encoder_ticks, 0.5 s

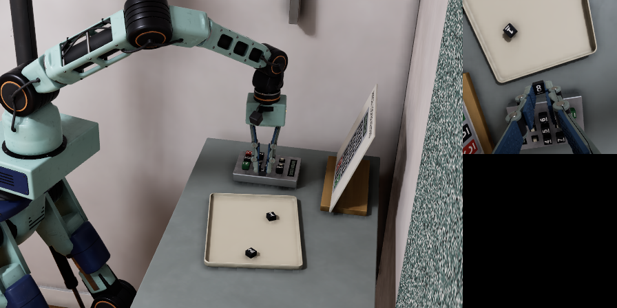R joints -1 53 51 89 -45 60 -47, 487 308 95, 0 0 -100, -94 -35 0, 18. Torso joints 351. Base. Camera 1106 -1253 1067, -36 79 -49, 90 43 3
2034,2648,2625,3062,1538,2734,1517,18,351,0,0,2048

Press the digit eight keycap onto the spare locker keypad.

1993,2717,2725,3039,1437,2796,1057,0,351,0,0,2048
